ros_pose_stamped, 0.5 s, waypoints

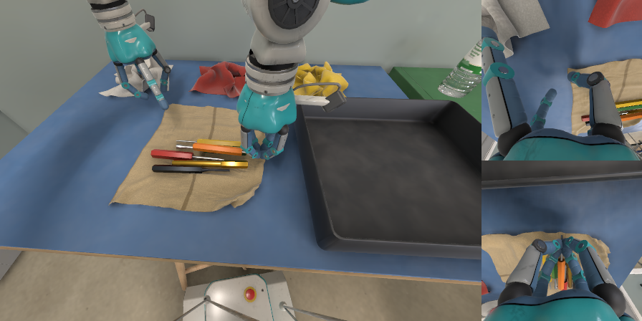R 359 -79 33, -1 0 -100, -51 86 0, 0, tips 0 -5 122, 6 0 123, 0 5 122, -6 0 122. L 565 130 46, -1 -9 -100, 42 -90 8, 28, tips 0 21 123, 96 0 109, 0 -21 123, -96 0 109. Base. Head -9 52. Camera 151 -11 279, 61 -9 -79, -15 -99 0
right_pose: {position: {x: 0.3590, y: -0.0787, z: 0.0329}, orientation: {x: 0.262, y: -0.965, z: -0.001, w: 0.004}}
right_gripper: {position: 0.0000}
right_thumb: {thumb_x: 0.0000, thumb_y: -0.0052, thumb_z: 0.1219}
right_index: {index_x: 0.0056, index_y: 0.0000, index_z: 0.1226}
right_middle: {middle_x: 0.0000, middle_y: 0.0054, middle_z: 0.1221}
right_ring: {ring_x: -0.0065, ring_y: 0.0000, ring_z: 0.1220}
left_pose: {position: {x: 0.5648, y: 0.1298, z: 0.0465}, orientation: {x: 0.976, y: 0.214, z: -0.014, w: 0.044}}
left_gripper: {position: 0.0285}
left_thumb: {thumb_x: 0.0000, thumb_y: 0.0209, thumb_z: 0.1233}
left_index: {index_x: 0.0962, index_y: 0.0000, index_z: 0.1086}
left_middle: {middle_x: 0.0000, middle_y: -0.0209, middle_z: 0.1231}
left_ring: {ring_x: -0.0961, ring_y: 0.0000, ring_z: 0.1087}
base: {forward: 0.0000, left: 0.0000, turn_left: 0.000}
head: {pan: -0.150, tilt: 0.902}

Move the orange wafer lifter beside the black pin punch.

right_pose: {position: {x: 0.3569, y: -0.0455, z: 0.0423}, orientation: {x: 0.281, y: -0.960, z: 0.001, w: 0.006}}
right_thumb: {thumb_x: 0.0000, thumb_y: 0.0136, thumb_z: 0.1079}
right_index: {index_x: -0.0233, index_y: 0.0000, index_z: 0.0986}
right_middle: {middle_x: 0.0000, middle_y: -0.0227, middle_z: 0.0991}
right_ring: {ring_x: 0.0205, ring_y: 0.0000, ring_z: 0.1000}
left_gripper: {position: 0.0280}
left_thumb: {thumb_x: 0.0000, thumb_y: 0.0208, thumb_z: 0.1233}
left_index: {index_x: 0.0956, index_y: 0.0000, index_z: 0.1086}
left_middle: {middle_x: 0.0000, middle_y: -0.0211, middle_z: 0.1233}
left_ring: {ring_x: -0.0963, ring_y: 0.0000, ring_z: 0.1086}
base: {forward: 0.0001, left: 0.0000, turn_left: 0.000}
